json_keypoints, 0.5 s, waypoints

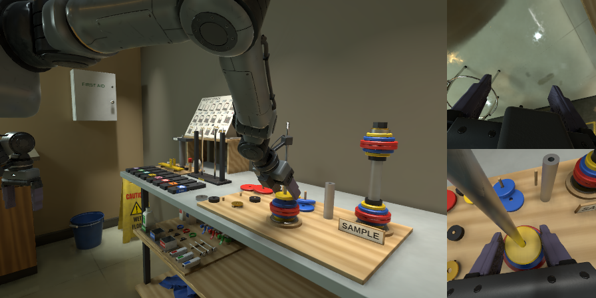R 331 -686 104, 53 -45 -71, -65 -76 -1, 57. L 277 160 22, 0 0 -100, 0 -100 0, 94. Base. Camera -391 -611 309, 98 15 -12, 16 -99 1
{"right": {"points": [266.6, -631.7, 189.7, 355.8, -656.6, 104.1, 305.4, -715.3, 103.6]}, "left": {"points": [277.4, 160.1, 142.4, 277.4, 103.2, 22.4, 277.4, 217.2, 22.5]}, "base": [0.0, 0.0, 0.000]}

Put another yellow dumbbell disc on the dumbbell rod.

{"right": {"points": [266.6, -631.6, 178.0, 358.9, -652.3, 92.0, 301.4, -719.5, 91.9]}, "left": {"points": [277.6, 160.1, 142.2, 277.6, 103.1, 22.2, 277.6, 217.1, 22.2]}, "base": [-0.1, -0.1, 0.000]}
